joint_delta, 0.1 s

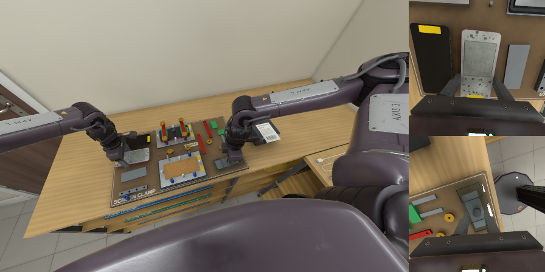R joints 105 52 -124 124 -66 -5 81, 368 -208 63, 0 0 -100, -98 20 0, 34. L joints 100 40 -126 88 -61 9 46, 519 253 35, -1 0 -100, -100 4 1, 74. Torso joints 773. Base. Camera 127 -20 625, 57 -16 -81, -27 -96 0

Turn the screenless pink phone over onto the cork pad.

R500501500501500499500500 L531504504535481505461492 B500500500
